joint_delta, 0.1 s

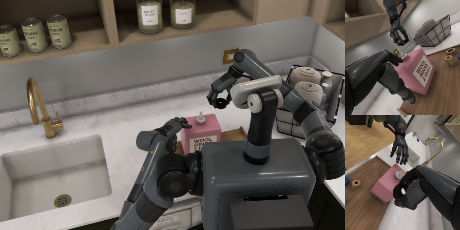R joints 69 28 -39 70 95 -89 -55, 623 -1 1153, 0 1 -100, -23 97 1, 43, tips 16 16 124, 26 74 125, 6 76 125, -14 42 57. L joints -14 35 -4 138 50 -48 -13, 493 182 1082, 40 -30 -87, -69 52 -50, 96, tips 17 13 122, 29 -106 123, 6 -107 125, -18 -107 121. Torso joints 789. Camera -619 228 2108, 78 -1 -63, -4 -100 -3

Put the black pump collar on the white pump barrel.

R563415488409525437394485t506543486i498477494m500478493r500500500 L500500501500502500500500t500500500m500500500r500500500
